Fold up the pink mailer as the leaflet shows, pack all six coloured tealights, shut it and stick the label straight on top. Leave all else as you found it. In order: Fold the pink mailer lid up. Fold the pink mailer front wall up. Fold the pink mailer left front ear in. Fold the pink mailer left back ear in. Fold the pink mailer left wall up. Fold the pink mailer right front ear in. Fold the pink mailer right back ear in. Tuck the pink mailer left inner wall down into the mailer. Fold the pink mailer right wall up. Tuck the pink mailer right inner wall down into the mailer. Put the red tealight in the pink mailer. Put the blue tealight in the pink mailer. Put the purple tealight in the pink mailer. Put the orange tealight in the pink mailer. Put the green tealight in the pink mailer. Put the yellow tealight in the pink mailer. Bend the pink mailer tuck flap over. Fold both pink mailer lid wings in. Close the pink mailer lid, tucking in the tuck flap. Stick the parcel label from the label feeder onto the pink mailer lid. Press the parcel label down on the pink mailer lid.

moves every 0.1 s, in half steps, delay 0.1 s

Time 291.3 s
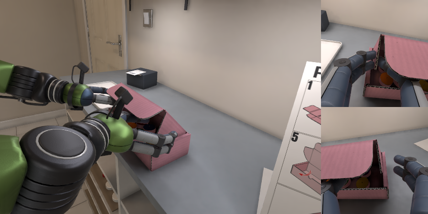C525 R505555335569532565566508425071t500456646i512544647m488544647e422497235 L477556379579528555559492419000t500510644i512496644m488494645e355498332

R454484468490480513500
R432482461484478511500
R409478458478478509500
R412472473471474508500
R429468494467472507500
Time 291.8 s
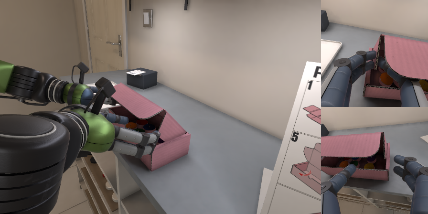C525 R494552329557543570575507435071t500456646i512544647m488544647e413493231 L477556379579528555559492419000t500510644i512496644m488494645e355498332

R458466518464470508500
R476468532464468508500
R487466540464468508500
R490466543461468508500
R490464543461468508500 L500504500
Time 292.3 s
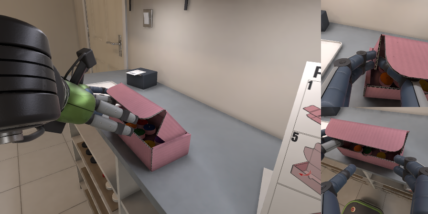C525 R483546331540561568587498451071t500456646i512544647m488544647e414493228 L477556379579528555559492419000t500510644i512496644m488494645e355498332

R493464545461468508500
R501466551463468509500
R517468561464470508500
R544470577467472507500
R566476585472476507500
